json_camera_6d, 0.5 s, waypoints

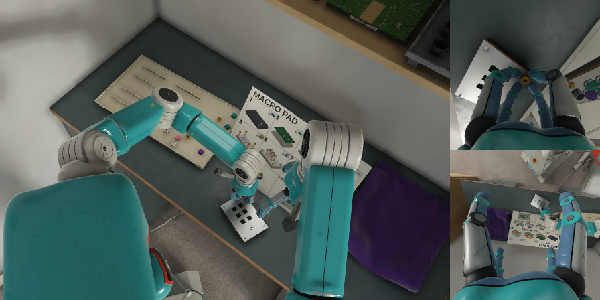R 136 98 736, -4 48 88, -26 -85 46, 126, tips 0 -73 123, 72 0 123, 0 72 123, -72 0 123. L 59 143 1303, -3 48 88, -48 -78 41, 21, tips 0 17 123, 18 0 124, 0 -17 123, -17 0 124. Base. Camera 1245, 4 -48 -88
{"right": {"position": [0.136, 0.098, 0.736], "rotation": [-0.966, 0.205, -0.160, -0.256, -0.852, 0.456], "gripper": 0.126, "thumb": [0.000, -0.073, 0.123], "index": [0.072, 0.000, 0.123], "middle": [0.000, 0.072, 0.123], "ring": [-0.072, 0.000, 0.123]}, "left": {"position": [0.059, 0.143, 1.303], "rotation": [-0.875, 0.409, -0.257, -0.482, -0.777, 0.406], "gripper": 0.021, "thumb": [0.000, 0.017, 0.123], "index": [0.018, 0.000, 0.124], "middle": [0.000, -0.017, 0.123], "ring": [-0.017, 0.000, 0.124]}, "base": [0.000, 0.000, 0.000]}

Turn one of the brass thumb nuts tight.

{"right": {"position": [0.136, 0.098, 0.736], "rotation": [-0.966, 0.205, -0.159, -0.256, -0.853, 0.456], "gripper": 0.126, "thumb": [0.000, -0.073, 0.123], "index": [0.072, 0.000, 0.123], "middle": [0.000, 0.072, 0.123], "ring": [-0.072, 0.000, 0.123]}, "left": {"position": [0.059, 0.143, 1.303], "rotation": [-0.878, 0.405, -0.254, -0.477, -0.779, 0.407], "gripper": 0.000, "thumb": [0.000, 0.011, 0.122], "index": [0.010, 0.000, 0.123], "middle": [0.000, -0.011, 0.123], "ring": [-0.010, 0.000, 0.123]}, "base": [0.000, 0.000, 0.000]}
